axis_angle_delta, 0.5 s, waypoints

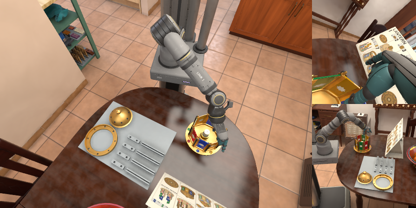R 487 296 171, 6 6 -100, 90 42 8, 60, tips 12 -10 103, 12 89 104, 5 36 63. Base. Camera 776 93 918, -48 -13 -87, -22 97 -2

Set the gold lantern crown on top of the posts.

position: 0.3 -3.7 2.2; rotation: -0.18 0.35 0.92 2.7; gripper: 3.5; thumb: 0.0 1.8 0.1; index: 0.0 -1.6 0.2; middle: 0.0 0.0 -0.1
